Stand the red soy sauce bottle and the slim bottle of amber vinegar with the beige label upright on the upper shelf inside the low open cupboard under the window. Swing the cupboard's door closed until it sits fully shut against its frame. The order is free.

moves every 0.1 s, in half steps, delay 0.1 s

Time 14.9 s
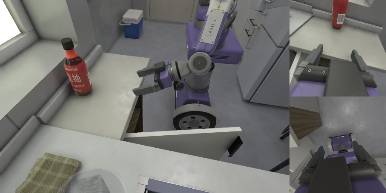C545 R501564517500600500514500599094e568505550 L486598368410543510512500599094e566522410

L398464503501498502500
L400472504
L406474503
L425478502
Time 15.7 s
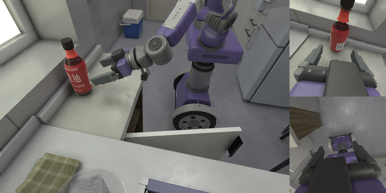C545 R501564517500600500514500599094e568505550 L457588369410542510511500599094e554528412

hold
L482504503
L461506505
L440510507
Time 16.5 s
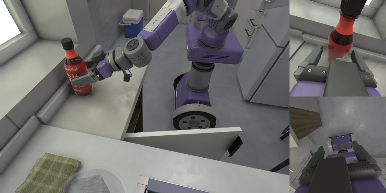C545 R501564517500600500514500599094e568505550 L437591370410542510511499599094e542541412

L463504504
L483502500
hold
hold
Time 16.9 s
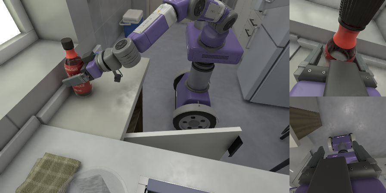C545 R501564517500600500514500599094e568505550 L432592371410542510511500599094e538546413

L500500500500500500471
hold
hold
hold
hold
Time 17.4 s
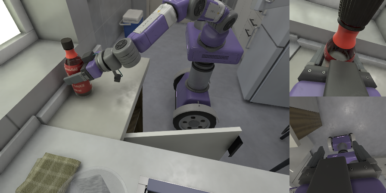C545 R501564517500600500514500599094e568505550 L432592371410542510511500599073e538546413

hold
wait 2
L507486497500498500490
L516472496
L518462497
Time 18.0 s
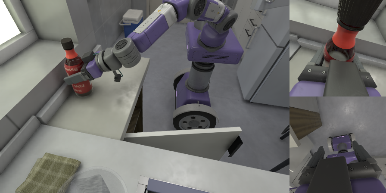C545 R501564517500600500514500599094e568505550 L433592370410543509510500600073e540543413

L516464502
L510476503
L504486500
L502494499
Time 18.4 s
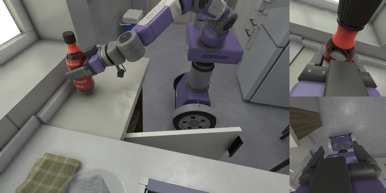C545 R501564517500600500514500599094e568505550 L435586370410542509510500600073e541540414

hold
hold
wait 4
L503494501
hold
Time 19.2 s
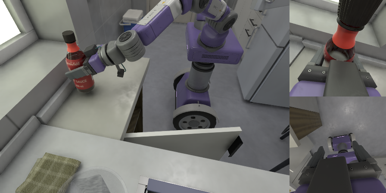C545 R501564517500600500514500599094e568505550 L435586370410542509510500600073e541540414

hold
hold
L524494495
L549494487
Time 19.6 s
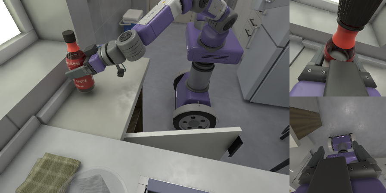C545 R501564517500600500514500599094e568505550 L437586370410542509510500599073e543538414

L576490476
L595492473500502500500
L604492469
L606494468e559464487
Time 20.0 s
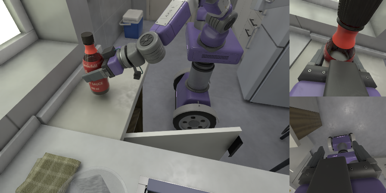C545 R501564517500600500514500599094e568505550 L456585364410542509510500599073e553529411

L608494467
L608494469
L608492469
L608496467
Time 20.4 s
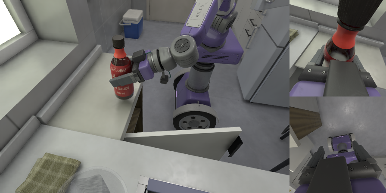C545 R501564517500600500514500599094e568505550 L480584358410542509510500599073e565523410

L605512471
L594536477
L565568491
L536594503
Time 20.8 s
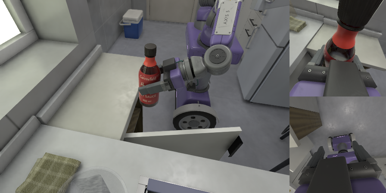C545 R501564517500600500514500599094e568505550 L499592353410542509510500599073e570524406

L512606513
L504608516
L500608517500498500500
L502606516
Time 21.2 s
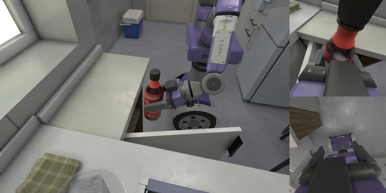C545 R501564517500600500514500599094e568505550 L500616356410542509510500600073e565536399

L500606517
L500606517
L502604514
L500604515
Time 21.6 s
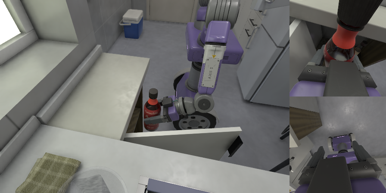C545 R501564517500600500514500599094e568505550 L500641360410542509510500600073e562552393

L497604519499498498500
L491604521
L475596523
L455588527
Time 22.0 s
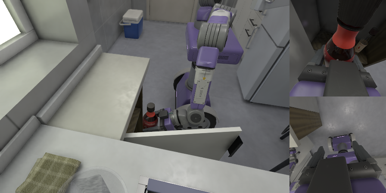C545 R501564517500600500514500599094e568505550 L497664364410542508509500600073e558572391

L434570533
L417552536500498500500
L405532536
L400520536
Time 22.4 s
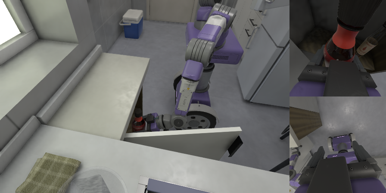C545 R501564517500600500514500599094e568505550 L480678371410542507508500600073e550586396

L402510535
L410510532
L434514523
L458518515
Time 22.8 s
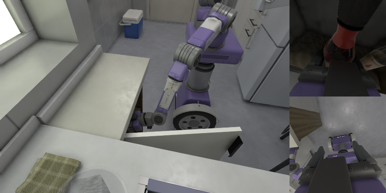C545 R501564517500600500514500599094e568505550 L461682377410542507508500600073e543595403

L479520506
L490518502
L497508499
hold
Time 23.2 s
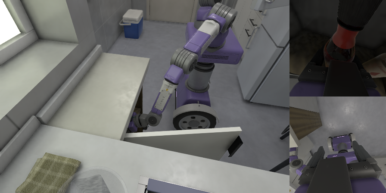C545 R501564517500600500514500599094e568505550 L458686378410542507508500600073e543601406

hold
L500502500500500500521
hold
hold
hold
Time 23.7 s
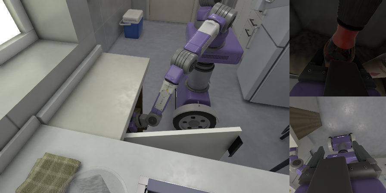C545 R501564517500600500514500599094e568505550 L457686378410542507508500600077e543602406

hold
hold
L504500498
L521498498
